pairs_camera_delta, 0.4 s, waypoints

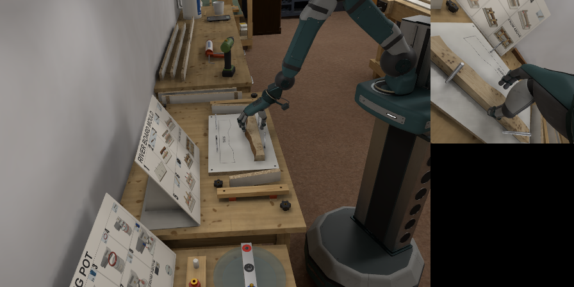R 156 -67 1387, 3 76 65, -100 6 -2, 59, tips 15 10 124, 24 83 125, 6 84 125. Base. Camera 732, -7 -84 -54

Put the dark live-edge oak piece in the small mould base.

position x=-1 y=-13 z=-9 rotation rx=+0.0 ry=+0.1 rz=-0.1 grip=+1 thumb thumb_x=+0 thumb_y=-1 thumb_z=+0 index index_x=+0 index_y=+0 index_z=+0 middle middle_x=+0 middle_y=+0 middle_z=+0 | base forward=+0 left=+0 turn_left=+0.0
